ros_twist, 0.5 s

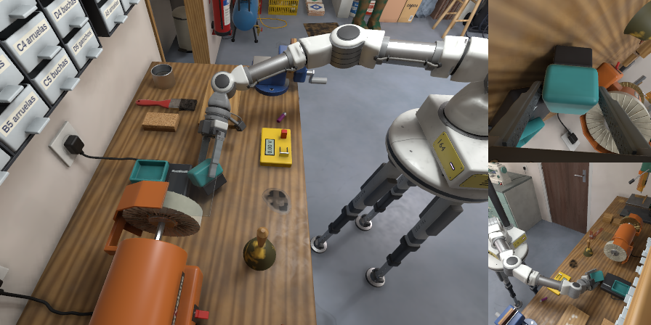R 707 149 55, 14 83 -54, -55 52 66, 76. Camera 573 535 627, 5 -60 -80, -100 -8 0

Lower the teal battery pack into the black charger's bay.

twist: {linear: {x: 0.000, y: 0.001, z: 0.000}, angular: {x: 0.00, y: 0.00, z: 0.00}}
gripper: {position: 0.044}
